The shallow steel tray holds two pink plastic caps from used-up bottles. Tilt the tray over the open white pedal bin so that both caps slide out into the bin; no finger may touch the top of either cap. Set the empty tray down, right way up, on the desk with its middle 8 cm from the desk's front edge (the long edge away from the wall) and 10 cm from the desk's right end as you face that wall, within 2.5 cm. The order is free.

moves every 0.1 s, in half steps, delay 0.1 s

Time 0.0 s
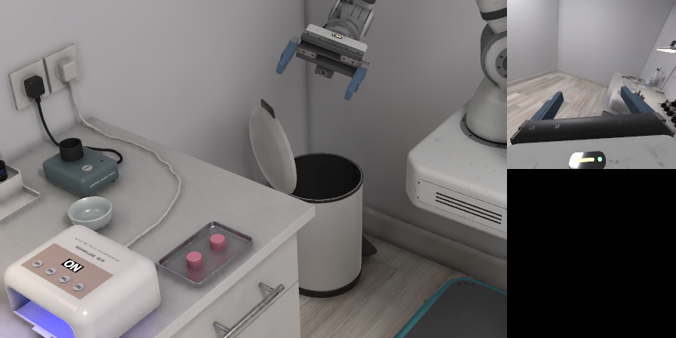C533 R513662561465507407410472532110e575575607

hold
R491512495503502497500
R474532487507506493500
R457550479511510488500
R447564475514514485500
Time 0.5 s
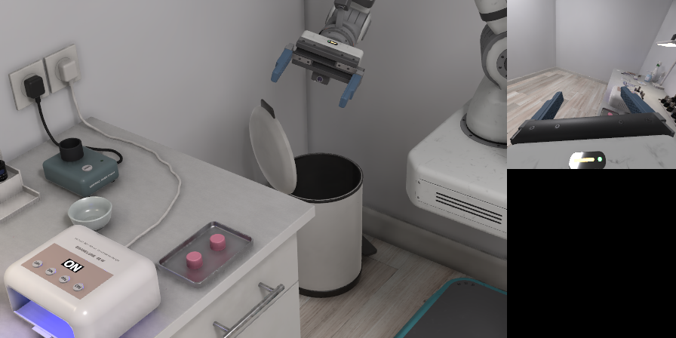C533 R509667559462512408410474534110e573576606

R441572472515516484500
R435578473518518481500
R434580474519518480500
R435580475518520478500
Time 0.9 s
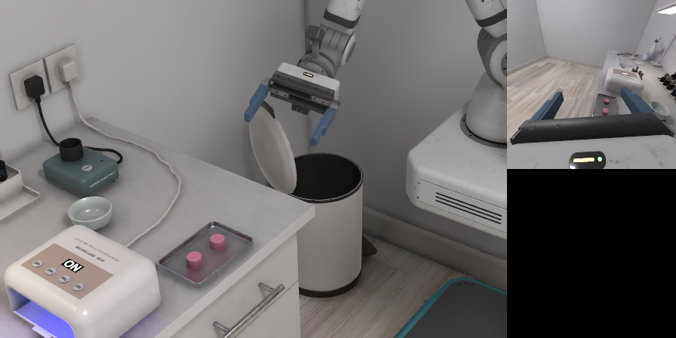C533 R496682554455527415411481542110e562580602

R437580474516520477500
R435580473516520477500
R438578473516518477500
R441576472516518477500
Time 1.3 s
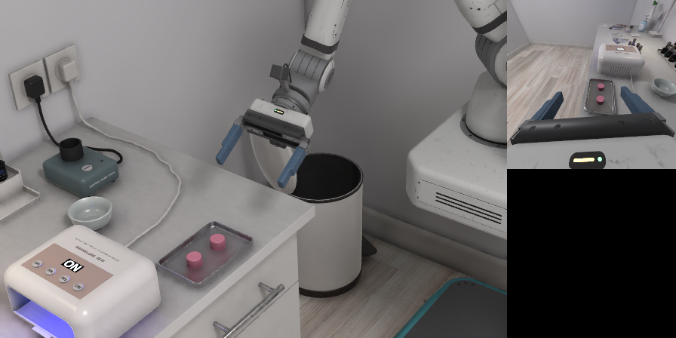C533 R483700548450545426415491552110e550587596

R449568472513518480500
R458560472512516481500
R468546476509512484500
R477534481505510488500
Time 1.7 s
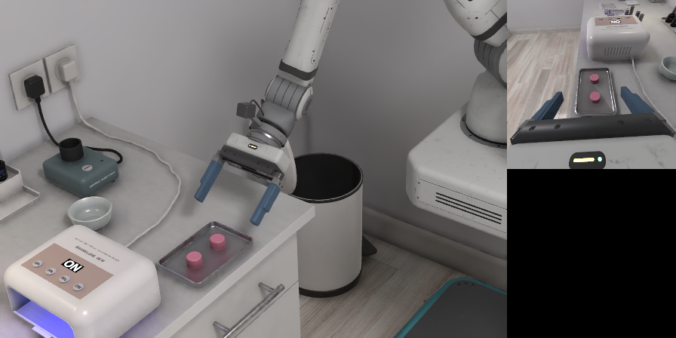C533 R472714542450559436421498561110e541594588

R487520488504506493500
R496508496
R500500500
hold
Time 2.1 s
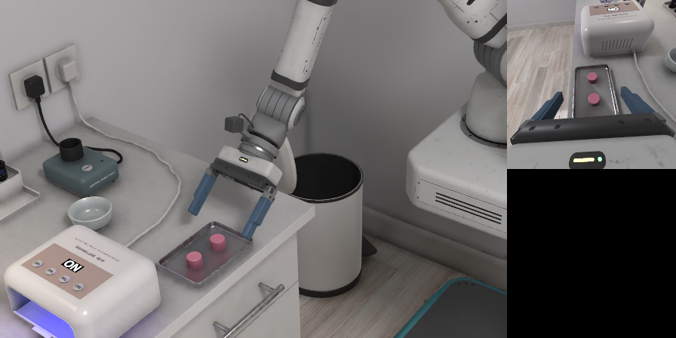C533 R470718540451563440423500563110e539597584

hold
R494504495
R484510485
R478520477
R476528475
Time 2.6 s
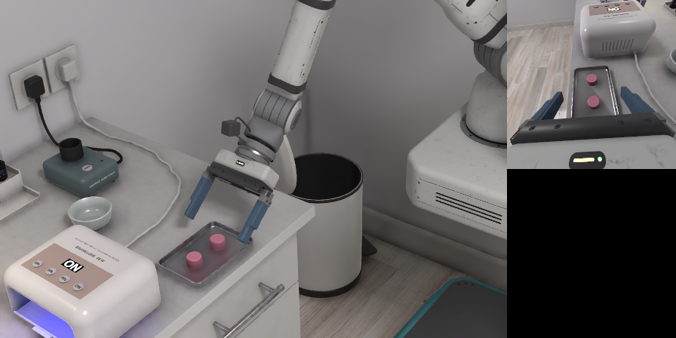C533 R468719538450562440423500563110e538598584

R479530478
R485530484500498500500
R491524489
R494518495
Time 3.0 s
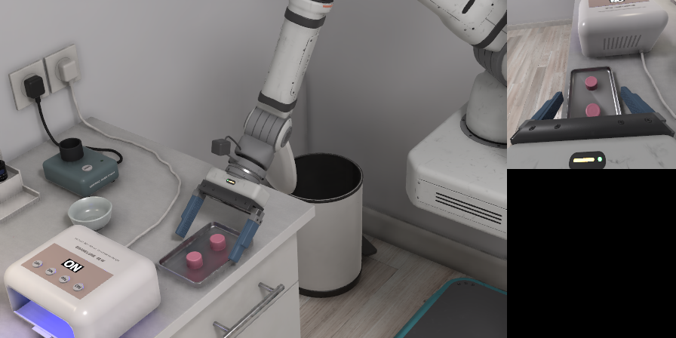C533 R464725534451563439422500563110e533604580

R500512497
R500504500
hold
R500498500500500500460
R500500500500500500460
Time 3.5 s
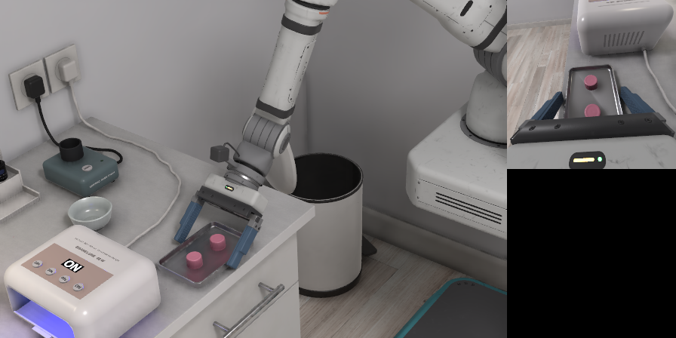C533 R463727534451562439422500563110e531606579

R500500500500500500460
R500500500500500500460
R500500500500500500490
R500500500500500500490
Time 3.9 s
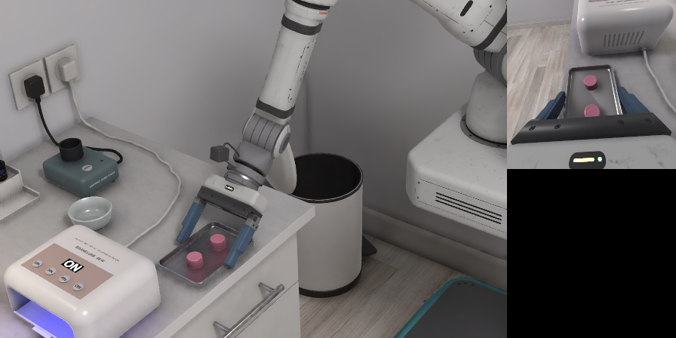C533 R463727534451562439422500563099e531606579

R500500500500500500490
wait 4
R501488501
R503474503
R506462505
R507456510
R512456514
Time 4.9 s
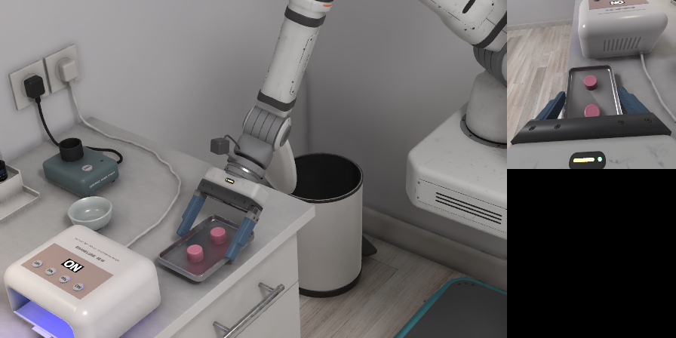C533 R464723534451562439422500563100e534603580

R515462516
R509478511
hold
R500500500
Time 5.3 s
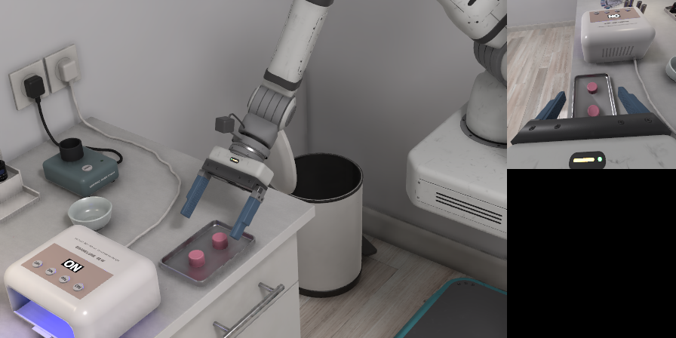C533 R466715537451562439422500563100e539597583

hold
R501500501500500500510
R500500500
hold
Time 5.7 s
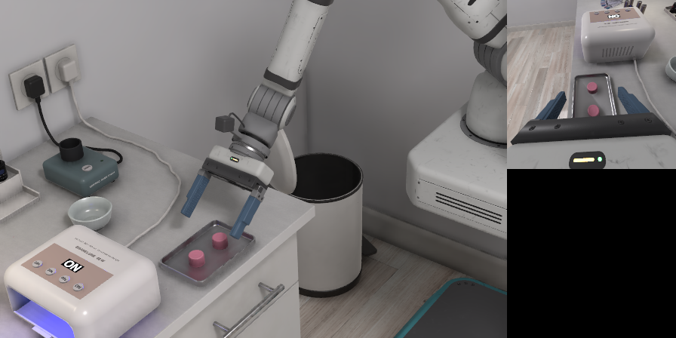C533 R466715537451562439422500563095e539597583

hold
hold
hold
hold
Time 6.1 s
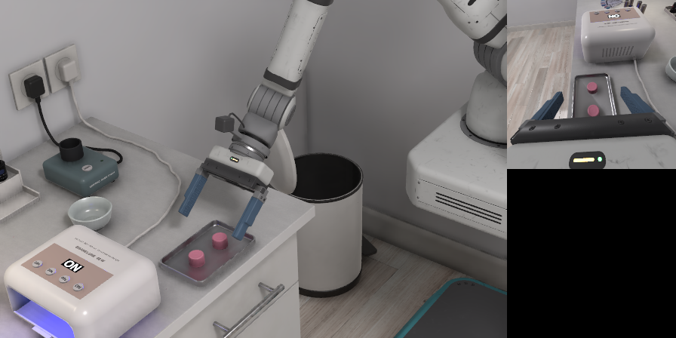C533 R466715537451562439422500563110e539597583

hold
R499512499
R497526497
R496536493
R493538490
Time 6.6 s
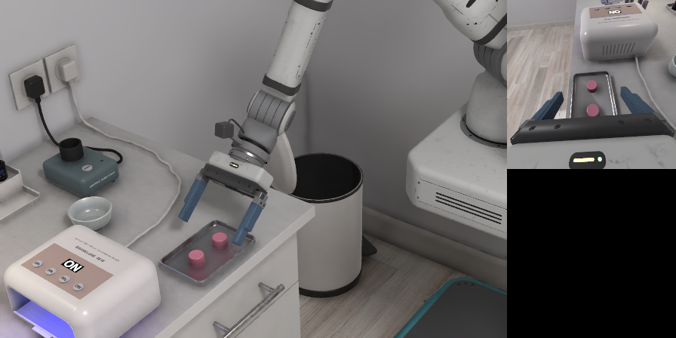C533 R466719537451563439422500563110e537599583

R493534490
R496530493
R497522494
R497514497
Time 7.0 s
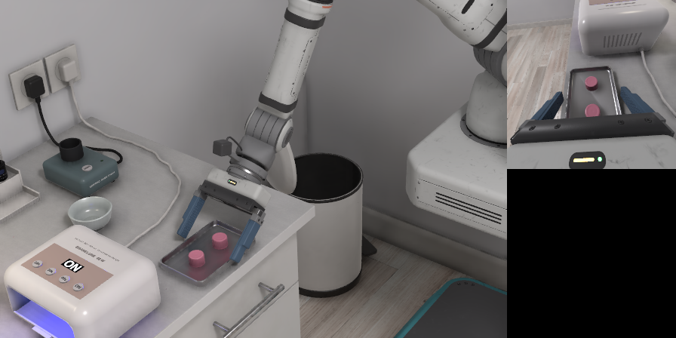C533 R465726535451563439422500563110e532604581

R499506499
hold
hold
R500500500500500500460
R500500500500500500460
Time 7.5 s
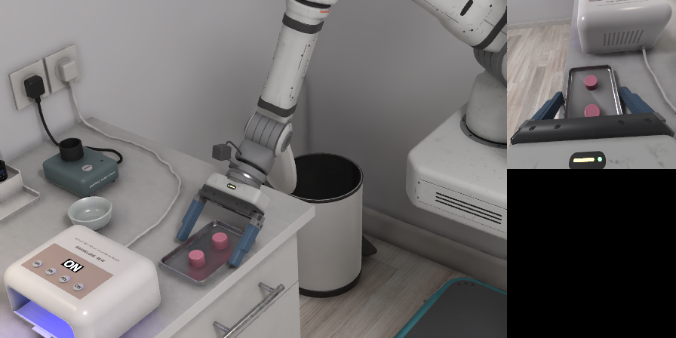C533 R464727535451562439422500563110e531606580

R500500500500500500460
R500500500500500500460
R500500500500500500490
R500500500500500500490
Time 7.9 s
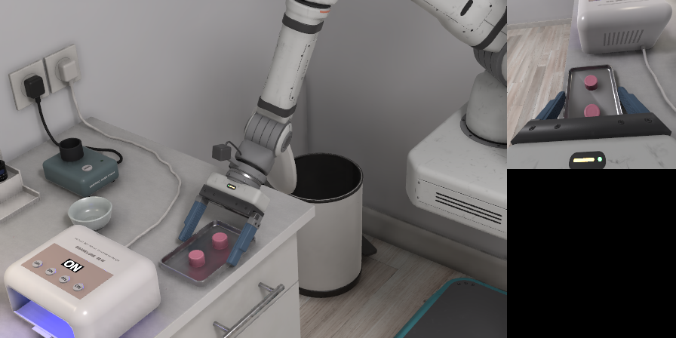C533 R464727535451562439422500563099e531606580

R500500500500500500490
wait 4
R500488500
R501474501
R506462505
R509456511
R513456515
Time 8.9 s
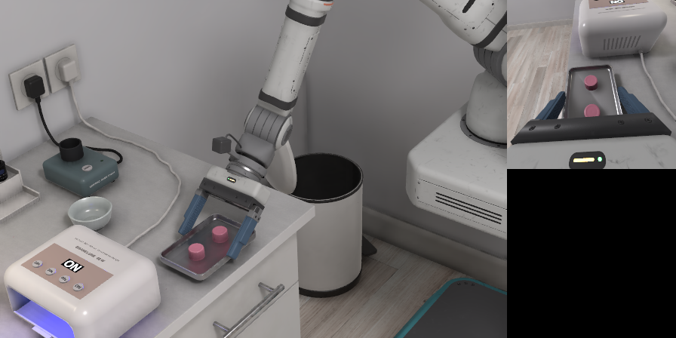C533 R465723535451562439422500563099e534603581

R515462516
R509478511
R503492506
hold
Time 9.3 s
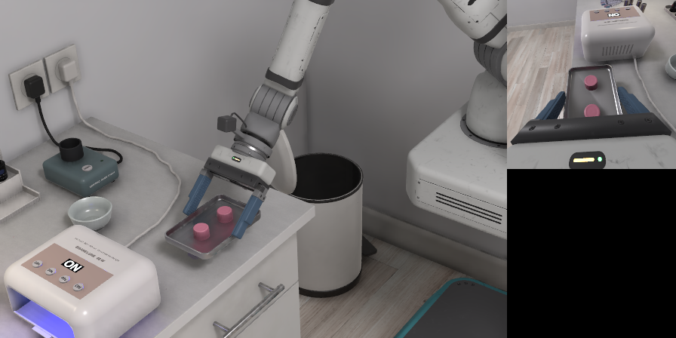C533 R467715538451563439422500563099e539597584

hold
R508498524500498500500
R516496550500496500500
R524492571500492500500
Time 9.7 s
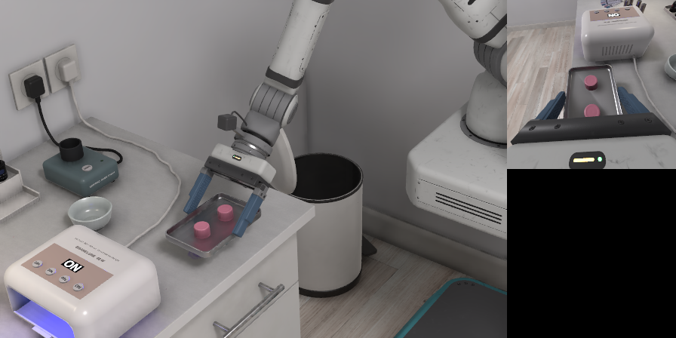C533 R468715540451563439422500562099e539596585

R528494584500490500500
R532494595500490500500
R533494602500490500500
R535494603500490500500
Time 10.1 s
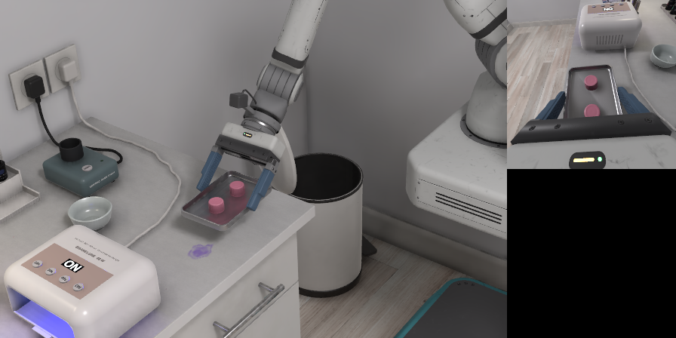C533 R474714557455562436418500557099e541593596

R535496603500490500500
R536498605500488500500
R536500605501488499500
R533504605501490499500
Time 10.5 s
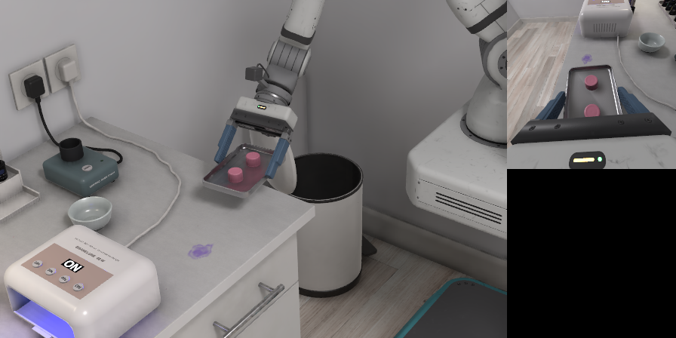C533 R482713579460562432414500551099e544592611

R533506605500490500500
R533508605500490500500
R533510605501490501500
R533514605503490500500
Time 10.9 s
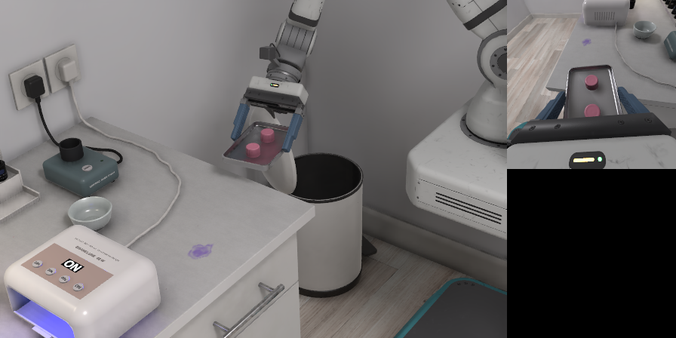C533 R490714601466562429410500544099e547593626

R533520605501490499500
R532522604500490500500
R533526602500490500500
R532528601500492500500
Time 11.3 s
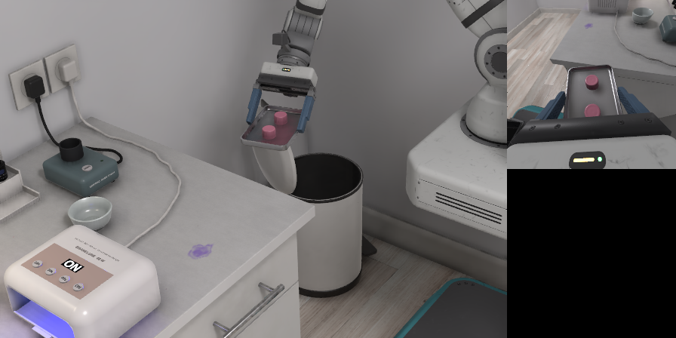C533 R497718623471562427407500537099e549598641

R532532601500492500500
R532536601503492500500
R533538599503492500500
R533538596500492500500
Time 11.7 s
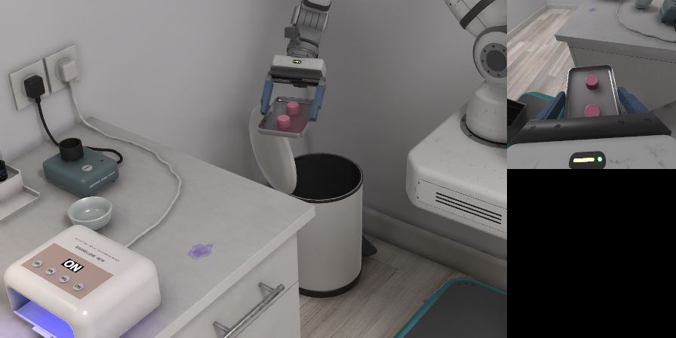C533 R505724645475562426405500531099e551606655

R532540598500492500500
R532542598501494499500
R530542597501494499500
R530542597500494500500
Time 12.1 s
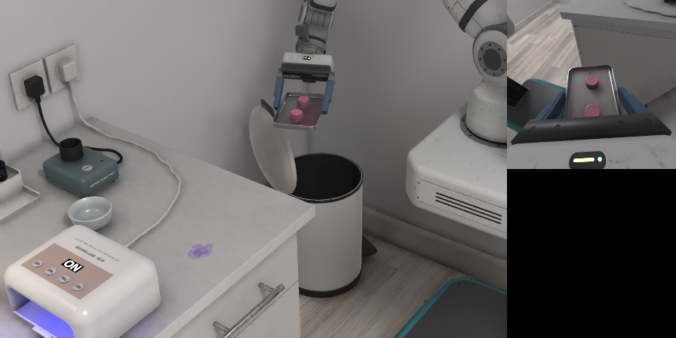C533 R512733665480562424403500526099e554618668

R530542597501494501500
R533542596501494501500
R532540598500494500500
R529538598501494499500
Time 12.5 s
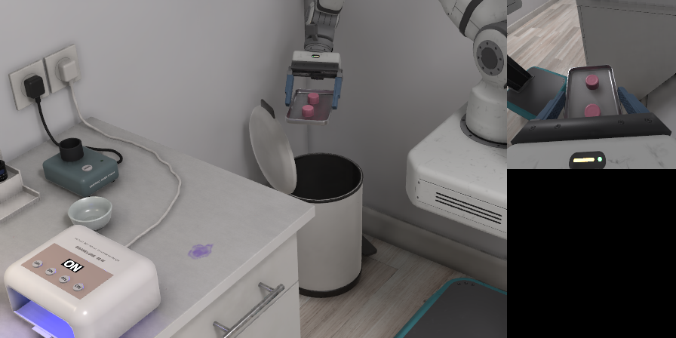C533 R519742686483562424402500521099e558632680

R528534599503496500500
R526532601506498500500
R525534602507500498500
R522540603514504497500
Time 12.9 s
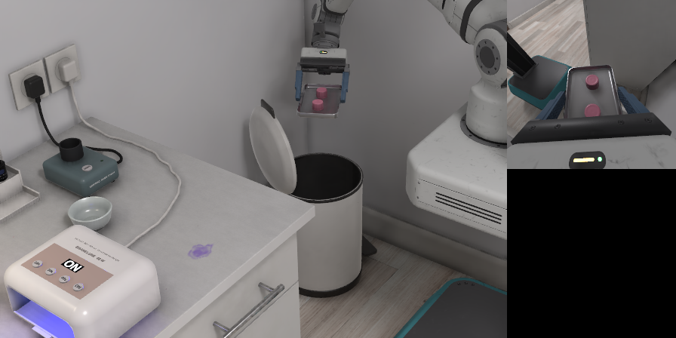C533 R526750707486563424402500518099e563650689

R518548601520508496500
R515556596528510493500
R515566590532512492500
R513572580536512490500
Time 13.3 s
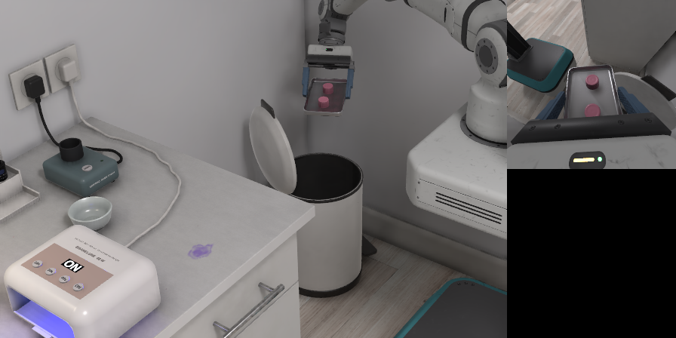C533 R531760729485573434403501523099e568669693

R511576570538510489500
R514576562538506489500
R515576555538502486500
R514572546538498486500
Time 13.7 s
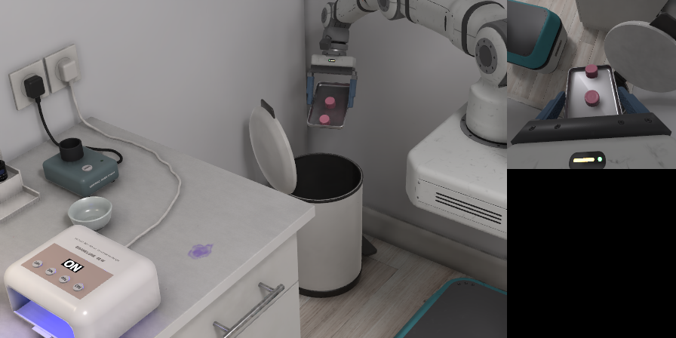C533 R534776744488589455404502529099e570679693

R510564539538494486500
R507552531536490487500
R504542525536488487500
R501530520536488487500
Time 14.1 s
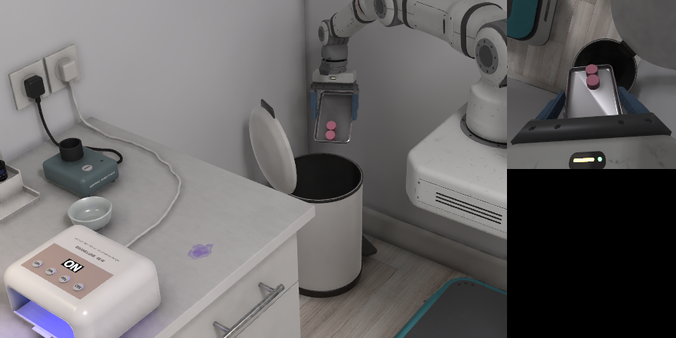C533 R538790752499598479404505527099e567681692

R499522516536488487500
R495514512535486489500
R496510510535486489500
R496506507536486490500
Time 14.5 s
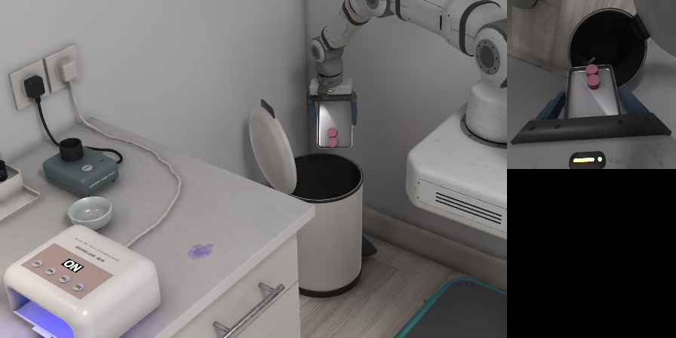C533 R538795756509599506402508519099e562674690

R496504504535486492500
R496502499532488495500
R497500497528490496500
R497500497525492496500
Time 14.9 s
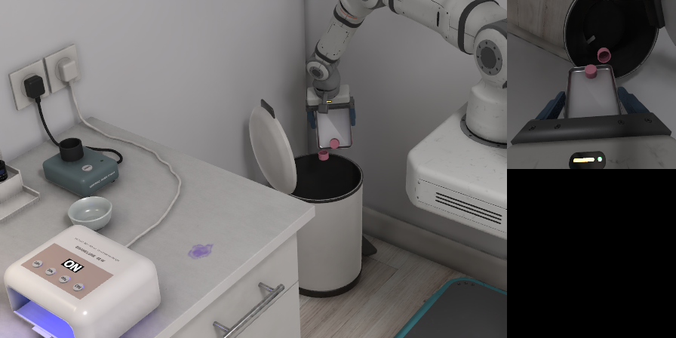C533 R537796757514594531401510512099e557668688

R497500497524494498500
R498500496524494498500
R500500494524494498500
R500502492528496496500
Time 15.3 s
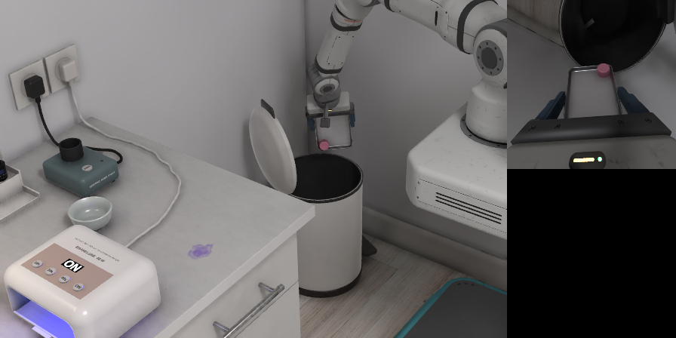C533 R537797756513587548401511508099e554666686

R500502489532496497500
R498502487534496499500
R497502486531496499500
R498504487527498500500
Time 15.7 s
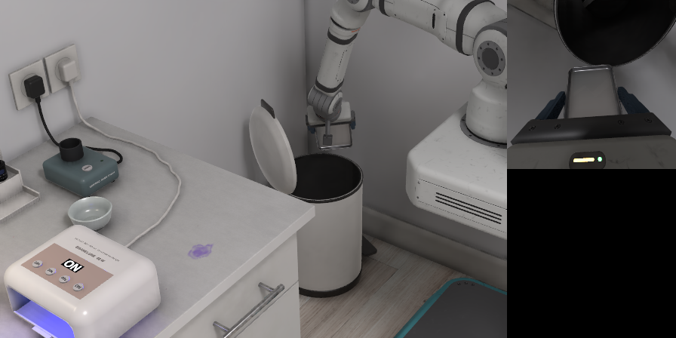C533 R536797754513574566401511507099e550669683

R497502489521498501500
R500500494511500500500
R500500497504500498500
hold
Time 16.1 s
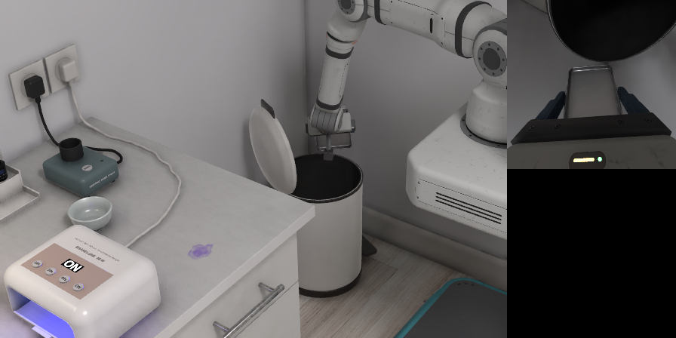C533 R536798751512563576401511507099e547673681

hold
R501474493490502502500
R499450483480504501500
R498430473473506502500
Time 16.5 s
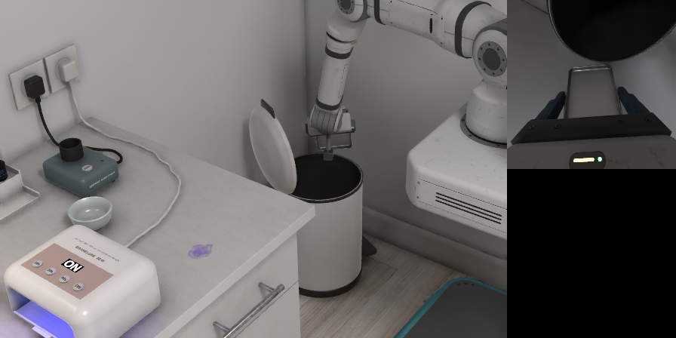C533 R536797751513565575401511508099e547670681

R494426462470506502500
R491418451468508503500
R489414441468510503500
R488416434468510503500
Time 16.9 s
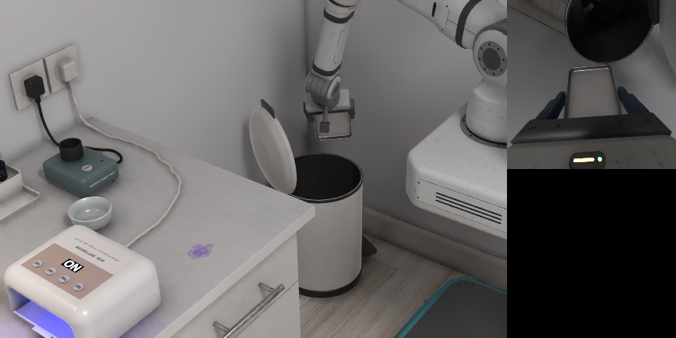C533 R535781743514579559401511510099e547649679

R488422431469510504500
R488428428470510505500
R485432426472510504500
R483432421472510504500
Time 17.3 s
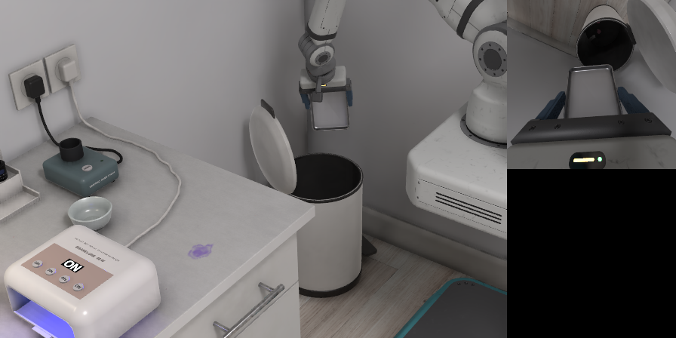C533 R532764729515590540402510515099e549628672

R483432416470510505500
R483432413471510508500
R481432409471510508500
R480434405469510510500
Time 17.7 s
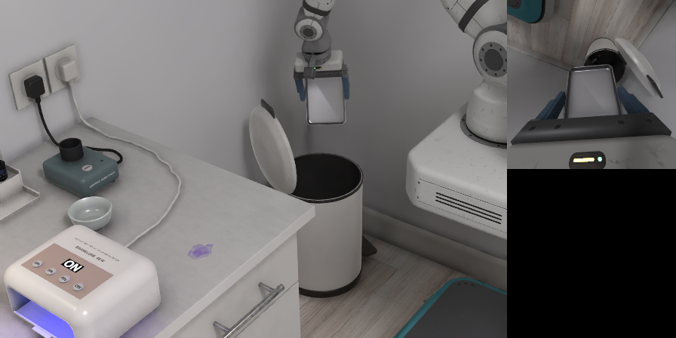C533 R528750712514597520402509520099e552614663

R478436403468512511500
R477440402468512511500
R475442400466510513500
R475446398468510514500
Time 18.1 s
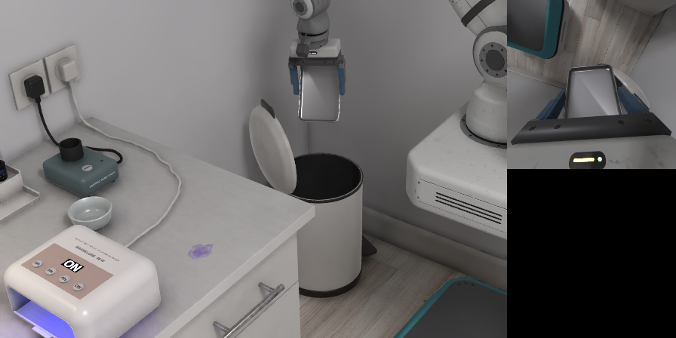C533 R523737693507600499404507526099e556602654

R472448395467512515500
R471452394465512514500
R469454395465512514500
R468458394467512515500
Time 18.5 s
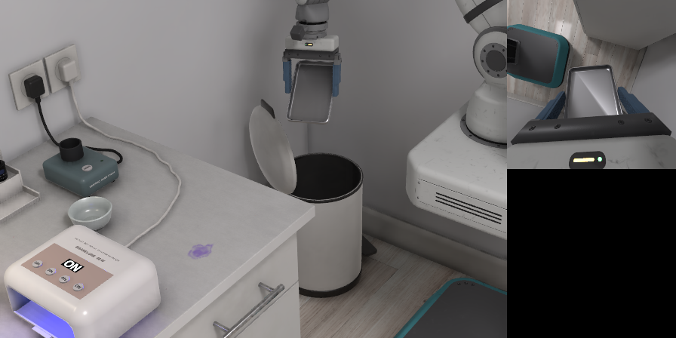C533 R518726671496597476406504533099e559594646

R468460391468512517500
R468466391468512517500
R465470391469512515500
R465474391471512514500
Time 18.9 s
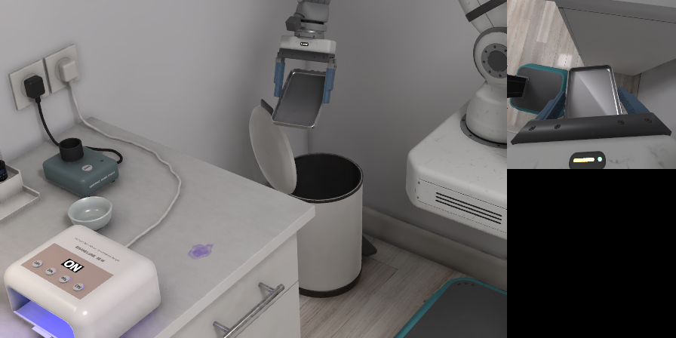C533 R511718649482588456409502541099e561589639

R465476391474510514500
R465480391476510514500
R465484391479512513500
R466488392481512512500
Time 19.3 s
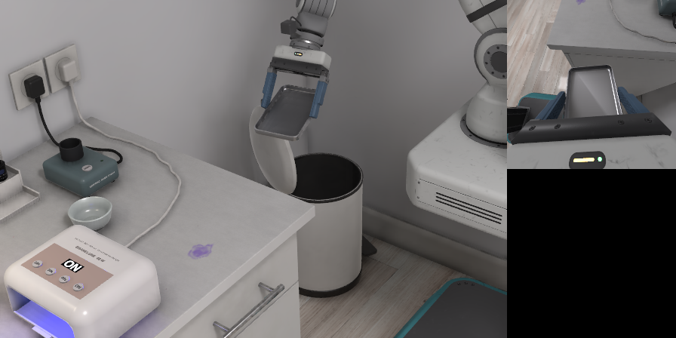C533 R503713626470576443412501548099e559587632

R468492394485512510500
R468498394486510509500
R466502392490510507500
R467508395492510506500
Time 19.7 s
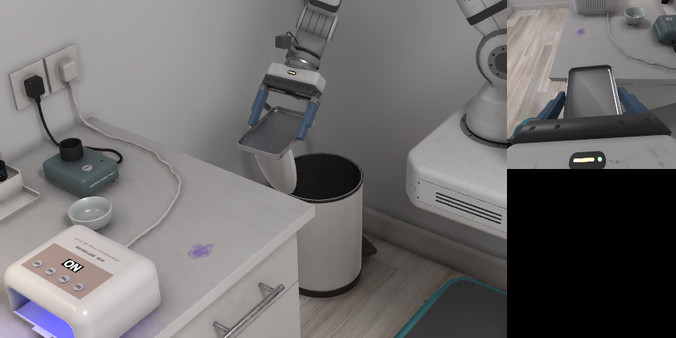C533 R496712604459567438416500555099e554587623

R468512396494510503500
R468516399496508502500
R468520402497506503500
R471524413497504503500
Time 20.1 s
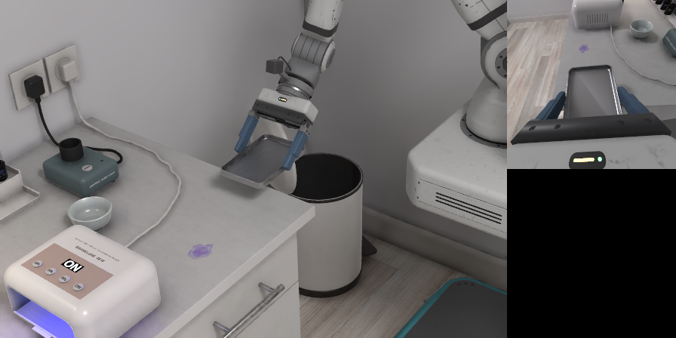C533 R488714582454564439420500560099e548589611

R475528424499504501500
R478530439
R483532451
R487532466
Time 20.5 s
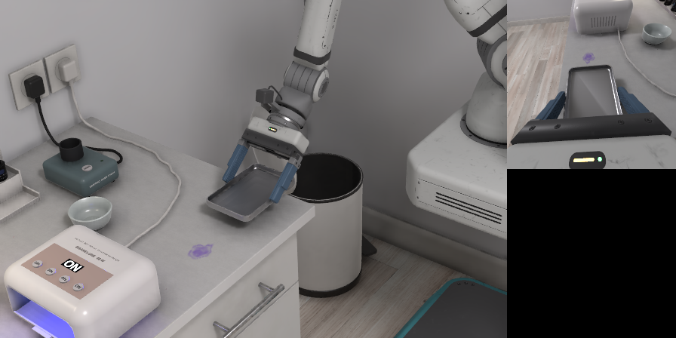C533 R483720566451563440422500563099e540594601

R492530479
R497524489
R498516496
R500508500
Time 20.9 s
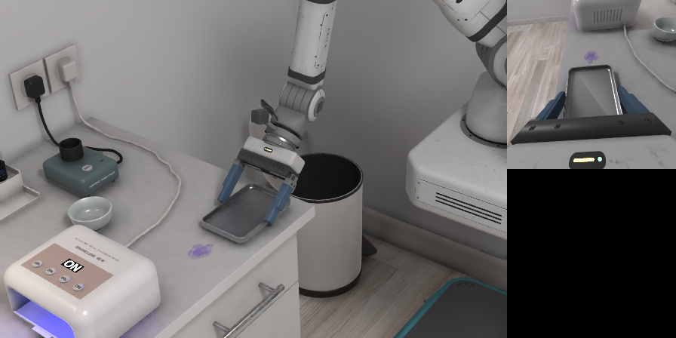C533 R481726561451563439422500563099e534600597

hold
hold
hold
R501502501500500500511
hold
